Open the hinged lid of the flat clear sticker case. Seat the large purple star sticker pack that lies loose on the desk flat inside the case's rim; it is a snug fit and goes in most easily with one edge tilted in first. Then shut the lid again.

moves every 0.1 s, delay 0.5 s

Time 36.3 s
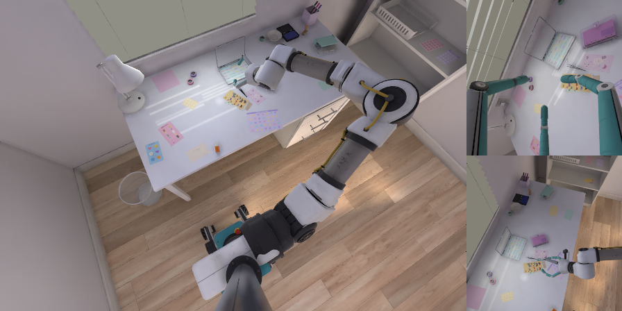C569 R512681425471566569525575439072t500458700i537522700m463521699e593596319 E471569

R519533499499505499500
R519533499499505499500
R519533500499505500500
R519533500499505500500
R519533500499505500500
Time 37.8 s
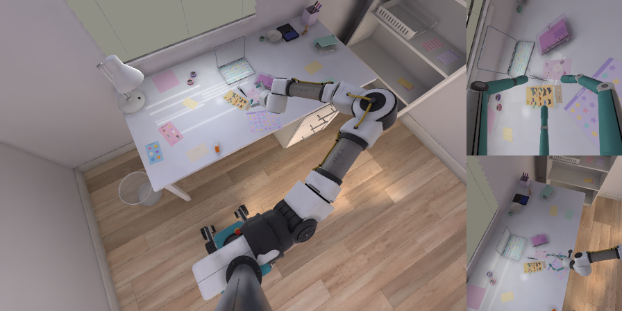C569 R537723426485570570514572432072t500458700i537522700m463521699e600616328 E471569

hold
hold
hold
R500510503e492505508
R499521507e487513514
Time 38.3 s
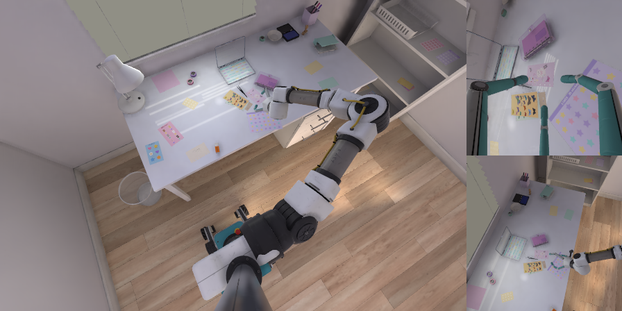C569 R545736426490571570510571430072t500458700i537522700m463521699e601624329 E471569

R499530510e483518518
R498531509e486522516
R499525504e490519512
R500519497e497516506
R501510492e503512501
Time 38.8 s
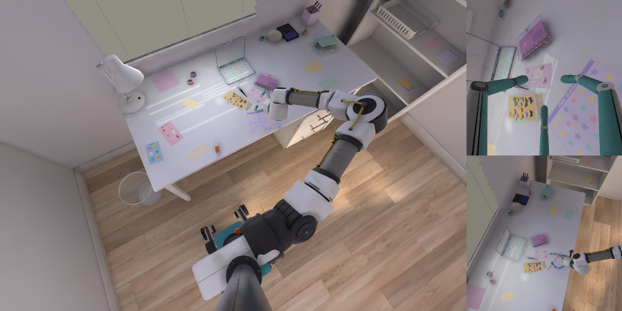C569 R545739428490571570510571430072t500458700i537522700m463521699e600626332 E471569

R502504487e507507497
R502500483e511506494
R502499478e514504491
R503499475e516507490
R503499473e519507487
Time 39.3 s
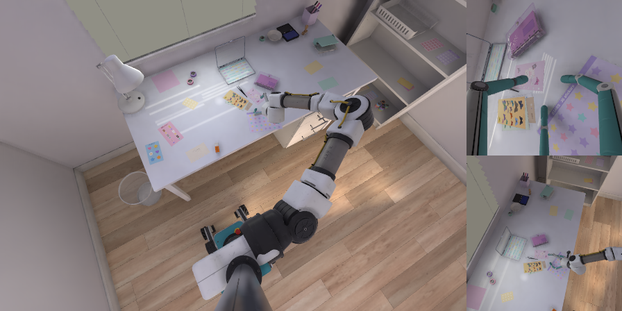C569 R545749429490571570510571430072t500458700i537522700m463521699e597632335 E471569

R504499473m500501501e518506487
R503499475i500502500e516506488
R502499482
Rm500502500
hold
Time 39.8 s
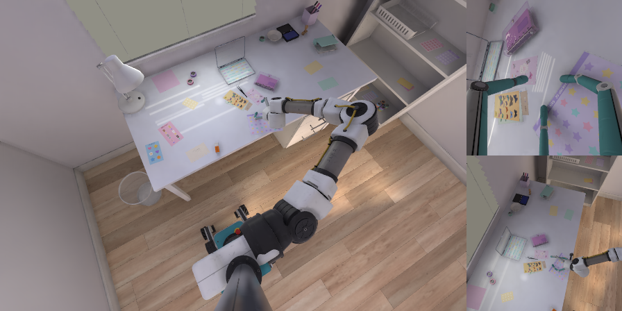C569 R546750422490571570510571430071t500458700i537520699m463521699e603634331 E471569

Rm500503500
R500499498i501503500
hold
R501494496
R501485492m500504500
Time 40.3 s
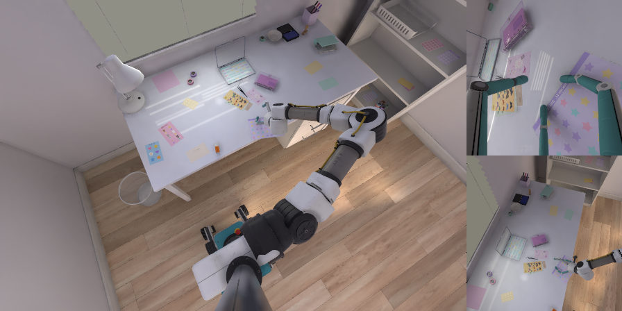C569 R547749415490571570510571430071t500458700i536520699m463520700e608635327 E471569

R501481491e514500487
R500484492i500499500m499500500e515507487
Rm499498500e514516490
R501496493501500500500t500504500i497497500m502496500e518524486
R506496481505500500500t500510500i492495500m508494500e531538470
R511494466508500501500t500512500i490494500m510494500e544557449
R512494455510500501500t500512500i490494500m511494500e550581428
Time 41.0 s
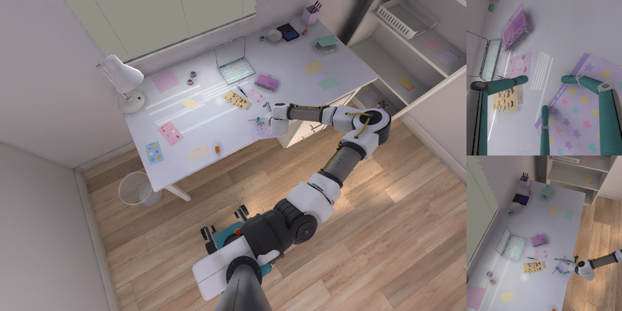C569 R547746413490571570510571430073t500458700i537523699m464524700e612636324 E471569

R511495451511500502500t500505500i491494500m509495500e544588417
R510497451512500502500t500505500i496497500m505497500e532580416
R510498456511501502500t500501500i499500500m501499500e521564422
R511498462510501501500t500506498i495497498m506497498e510566419
R509498467508501501500t500501500i499500500m501499500e497576413
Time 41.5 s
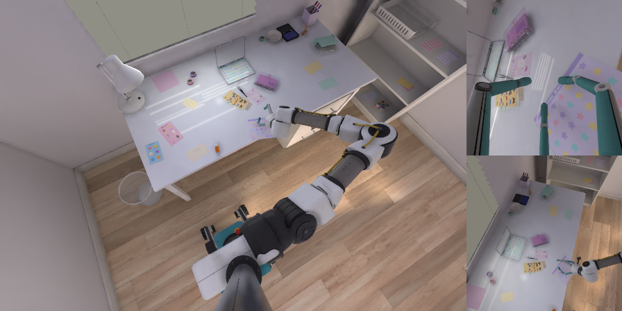C569 R549745407490568573510574433053t500469700i529517699m471517700e625653310 E471569

R508499470507500501500t500503499i497498499m504498499e484581409
R507499470508500501500t500506499i493496499m507496498e473577407
R508501465509500501500t500499501i500500501m499501501e462569401
R509503461510500501500t500497501m496502501e454557397
R510506460512500502500e448544397
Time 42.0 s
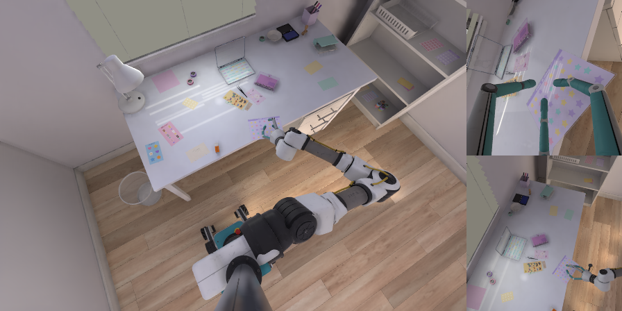C569 R553743390489556582508583444034t500477699i521512698m480511699e633683277 E471569

R509518468515501502500i502501500e436540405
R507531478518501503500e432536423
R503538490517501502500e439532448
R501536497515500502500e456523472
R500523500510500501500e476513490
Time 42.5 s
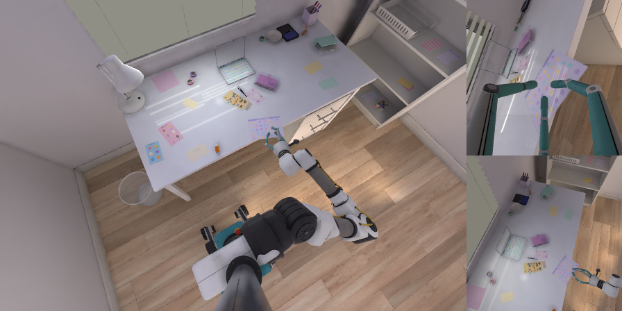C569 R557743377488547587507588454034t500476699i520511700m480512699e619710239 E471569

R500512500
R499503500
hold
hold
hold
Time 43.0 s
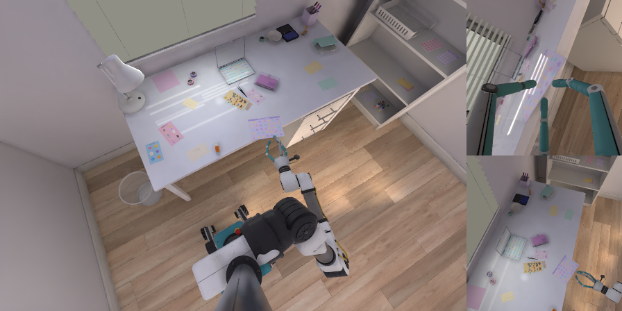C569 R559754372487527595504596473036t500476699i521512699m479512699e597722218 E471569

hold
hold
R499499500
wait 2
R499499506
R498500512e498508513
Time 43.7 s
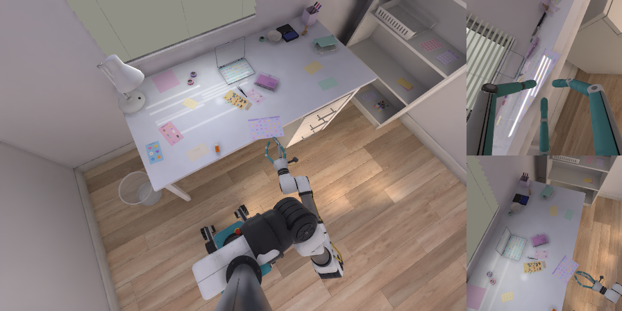C569 R559756373487524596503597476036t500476699i521512699m479512699e596723218 E471569

R497500519e495512518
R496501521e493514520
R496500521e493514520
R496500519e494513518
R497499513e496509513
Re498504508
hold
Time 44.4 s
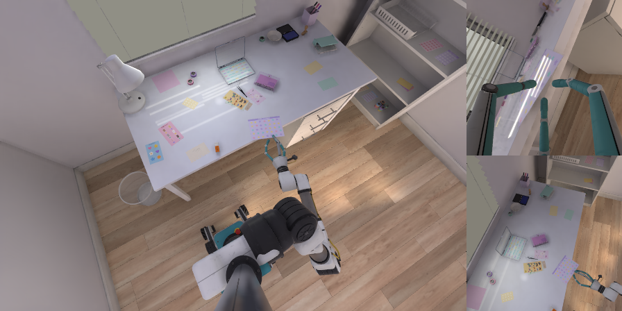C569 R559756378487524596503597476036t500476699i521512699m479512699e594726222 E471569

R500499500t500502500i498499500m502499500
Rt500505500i496498500m504498500
Rm504498500
Rt500505500i496498500m504498500
Rt500505500i496498500m504498500
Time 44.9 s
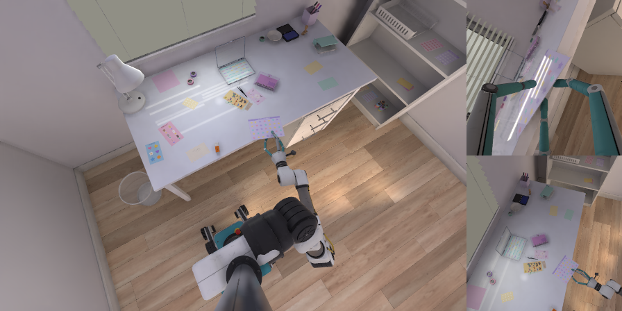C569 R558756383487524596504597476036t500476699i521512699m479512699e592730226 E471569

Ri496498500m504498500
Rt500505500i496498500m504498500
Rt500505500i496498500m504498500
Ri496497500m504498500
Rt500505500i496497500m504498500
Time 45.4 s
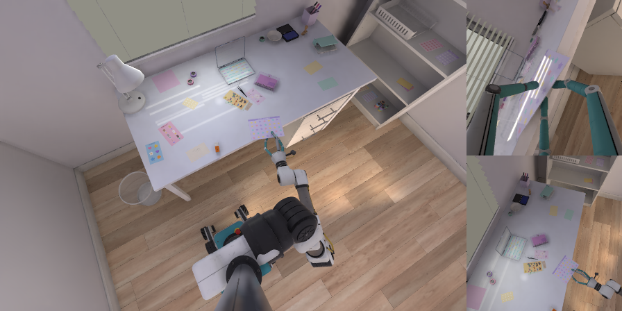C569 R558756383487524596503597476023t500483699i516509699m484509699e592730227 E471569

Rt500505500i496497500m504498500
Ri496498500m504497500
Rt500501500i496498500m504497500
Rt500499500i496497500m504497500
Ri496497500m504497500
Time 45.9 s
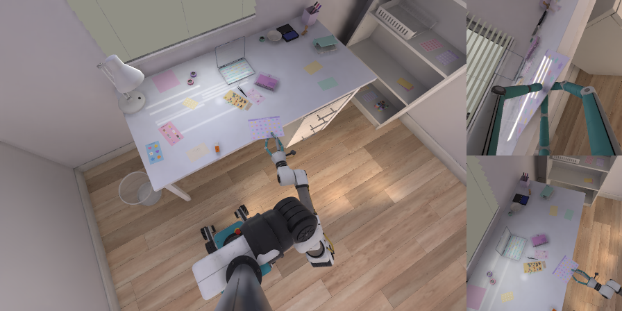C569 R558756383487524596503597476009t500490699i510505699m490506699e592730227 E471569

Rt500507498i493496497m507496497
Rt500514495i486492493m514492493
Rt500518493i480489489m520489489
R499497499
R499488499t500517494i480488490m520488490e499500499
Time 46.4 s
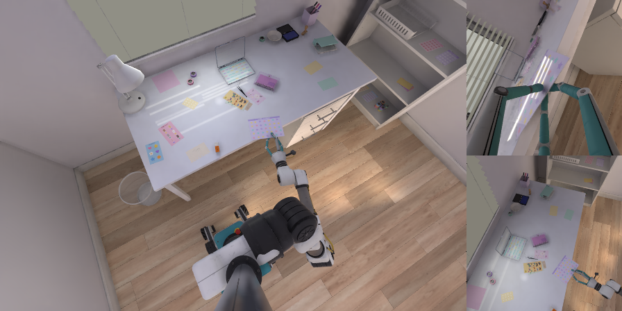C569 R558756383487524596503597476002t500491700i505503700m494503700e592730227 E471569

R499477499t500516494e495502498
R500464499e490505497
R500457499e488506498
R499456499e491505500
R499461499e495504503
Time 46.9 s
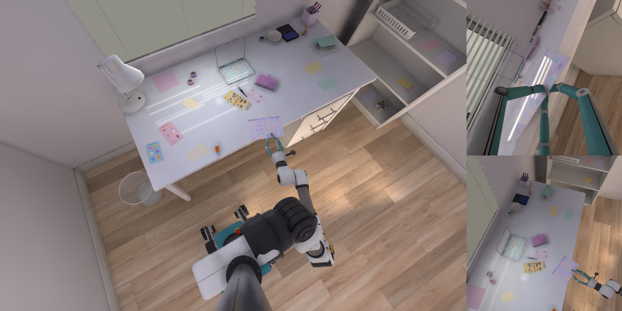C569 R558756383487524596503597476000t500495699i504503699m496503699e592730226 E471569

R499474499e499502503
Re501501502
hold
hold
hold
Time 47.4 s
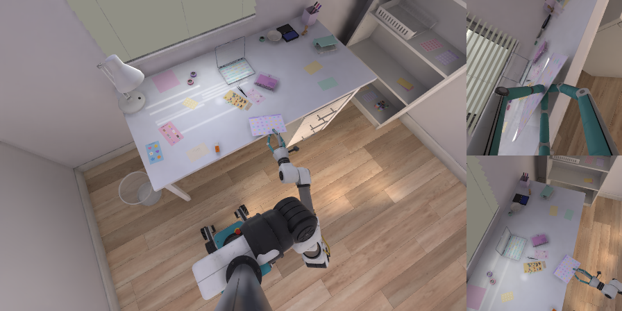C569 R558741383487524596504597476000t500495699i504503699m496503699e587732226 E471569

hold
B505496500
B514489500
B525480500
B534472500
B541466500
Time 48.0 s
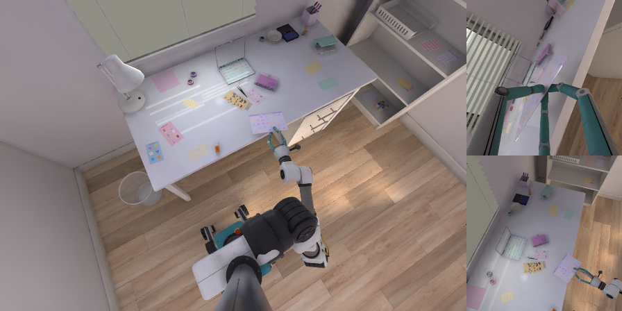C569 R558738383487524596503597476000t500495699i504503699m496503699e587732226 E471569

B547462500
B551459501
B553458501
B552458501
B550461500
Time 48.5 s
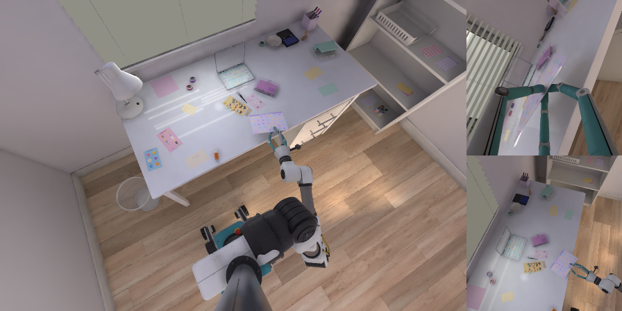C568 R559737384487524596504597476000t500495699i504503699m496503699e590732227 E471569

B545464500
B538470500
B530476500
B521483500
B510491500
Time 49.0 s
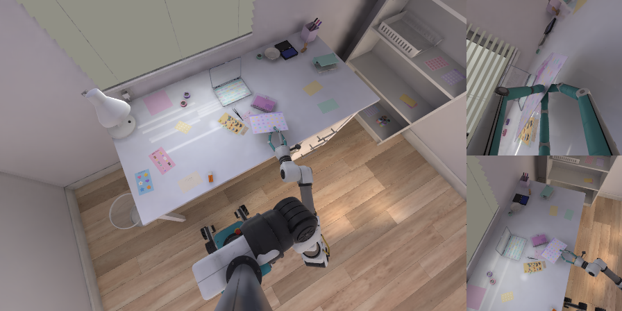C569 R558738383487524596503597476000t500495699i504503699m496503699e587732226 E471569

hold
hold
hold
hold
hold
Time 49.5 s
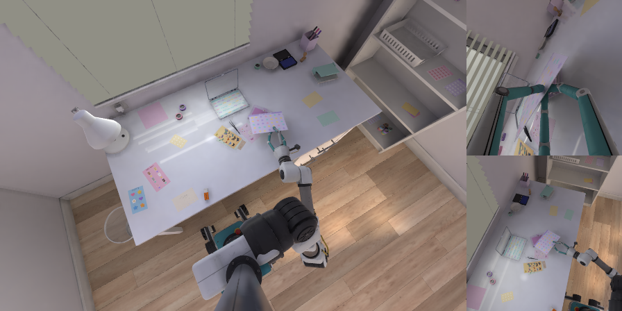C569 R557738381487524596503597476000t500495699i504503699m496503699e585732224 E471569

hold
hold
hold
hold
R488498506500497500500
